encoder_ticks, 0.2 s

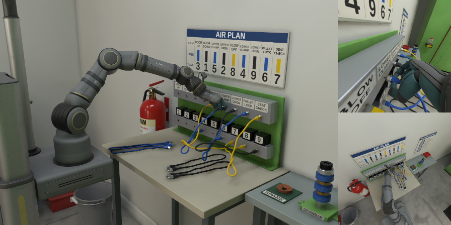R joints -16 39 -40 79 -18 33 108, 639 -198 1049, 59 -2 -81, -4 -100 0, 1, tips 11 29 90, 16 47 92, 5 38 53. Torso joints 553. Base. Camera -341 -1123 1426, 58 77 -28, 80 -60 0
1866,2488,1597,2942,1848,2424,3273,1,11,29,90,16,47,92,5,38,53,553,0,0,2048

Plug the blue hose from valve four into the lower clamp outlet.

1848,2496,1580,2941,1845,2407,3312,0,18,52,74,22,25,72,5,38,53,554,0,0,2048
